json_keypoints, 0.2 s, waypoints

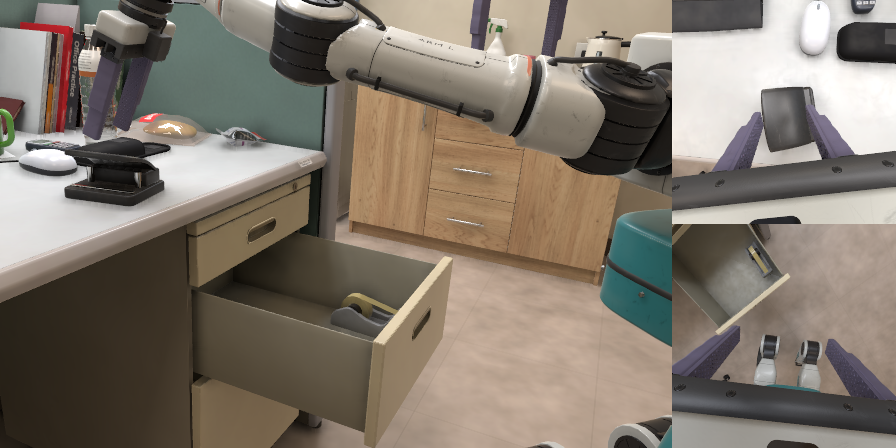R 432 85 579, 0 0 -100, 0 -100 0, 128. L 512 716 452, 21 31 -93, 84 -54 1, 65. Camera -418 703 619, 88 -34 -33, -34 -94 6
{"right": {"points": [432.0, 84.6, 698.9, 432.3, 158.7, 578.9, 432.2, 10.7, 578.8]}, "left": {"points": [487.2, 679.0, 563.3, 547.7, 693.2, 452.3, 476.5, 738.8, 451.5]}}

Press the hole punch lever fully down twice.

{"right": {"points": [432.0, 84.7, 698.9, 432.3, 158.9, 579.0, 432.3, 10.9, 578.9]}, "left": {"points": [477.3, 685.8, 562.9, 525.3, 708.0, 451.8, 479.0, 737.6, 451.3]}}
